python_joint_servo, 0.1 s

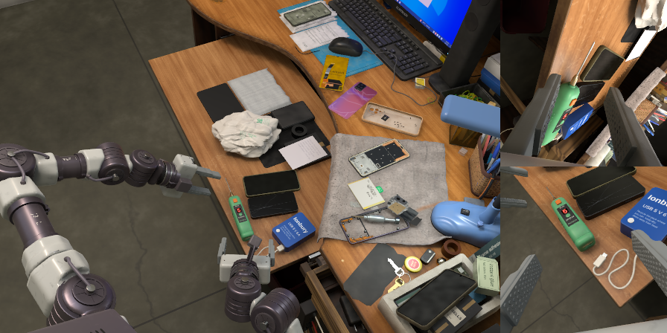R joints 51 -6 -62 104 -54 -62 -95, 456 274 740, 48 69 -54, 82 -57 0, 104. L joints 59 99 -85 108 -12 4 6, 486 496 710, 76 -23 -61, 63 5 77, 49. Torso joints 480. Camera 146 -228 1833, 32 51 -80, 84 -54 0
right.servo_j([0.882, -0.113, -1.080, 1.814, -0.946, -1.079, -1.656])
right.gripper.move(0.104)
left.servo_j([1.032, 1.724, -1.485, 1.891, -0.208, 0.071, 0.100])
left.gripper.move(0.049)
torso.move(0.480)

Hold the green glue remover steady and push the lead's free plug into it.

right.servo_j([0.882, -0.115, -1.077, 1.814, -0.955, -1.081, -1.650])
right.gripper.move(0.064)
left.servo_j([1.088, 1.642, -1.320, 1.835, -0.575, 0.158, 0.154])
